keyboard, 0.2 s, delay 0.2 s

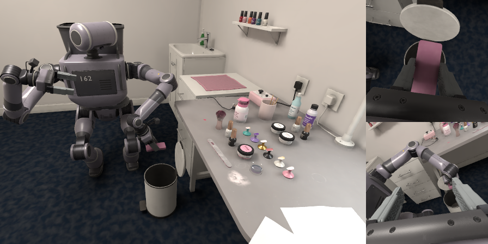R -474 324 851, 90 27 33, 26 27 -93, 94. L -125 681 903, 44 87 24, 28 12 -95, 45. Camera 1229, 2 50 86, 100 -4 0

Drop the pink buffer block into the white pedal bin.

L> f46 w4 k1 q5 l3 x2
